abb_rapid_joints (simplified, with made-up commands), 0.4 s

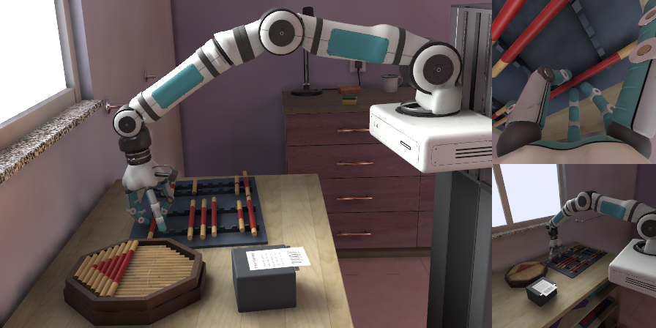R joints 7 68 55 0 64 -2, 729 -80 33, -12 1 -99, 99 -8 -12, 23, tips 0 -20 147, 113 -37 129, 11 16 146, -11 15 147, -112 -36 130. Torso joints 713. Base. Camera 649 1249 588, -11 -94 -31, -99 13 -4
MoveAbsJ [6.8,68.3,55.0,-0.4,63.6,-2.1], v10, fine, tool0;
g_MoveTo 22.6;
Set_thumb [0.0,-19.6,147.0];
Set_index [112.7,-36.6,128.9];
Set_middle [11.0,15.9,146.3];
Set_ring [-11.2,15.4,146.6];
Set_little [-111.5,-36.2,130.4];
Set_torso [712.7];
Set_base [0.0,0.0,0.0];

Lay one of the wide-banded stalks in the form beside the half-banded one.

MoveAbsJ [6.8,68.6,54.9,-0.4,63.2,-2.1], v10, fine, tool0;
g_MoveTo 18.7;
Set_thumb [0.0,-15.1,146.0];
Set_index [112.8,-36.7,128.9];
Set_middle [10.0,13.4,146.3];
Set_ring [-9.2,12.9,146.6];
Set_little [-112.6,-36.2,129.4];
